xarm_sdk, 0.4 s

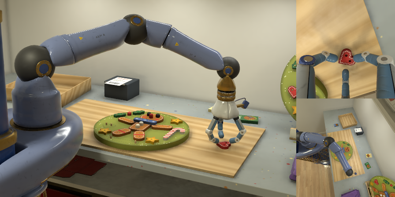R 463 -444 26, 0 0 -100, -87 -49 0, 42, tips 0 -29 133, 25 14 133, -25 14 133. Base. Camera -1009 -859 650, 86 41 -30, 43 -90 2
arm.set_servo_cartesian([463.0, -444.0, 26.4, 179.8, 0.1, -60.8])
arm.set_gripper_position(250)
arm.move_thumb(0.0, -29.3, 132.6)
arm.move_index(25.2, 14.3, 132.9)
arm.move_middle(-24.7, 14.2, 132.8)
base.move(0.0, 0.0, 0.0)

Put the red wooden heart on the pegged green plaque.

arm.set_servo_cartesian([463.1, -444.3, 9.1, 179.7, 0.0, -60.8])
arm.move_thumb(0.0, -29.7, 132.3)
arm.move_index(24.8, 14.5, 133.0)
arm.move_middle(-25.0, 14.3, 133.0)
base.move(0.0, 0.2, 0.0)
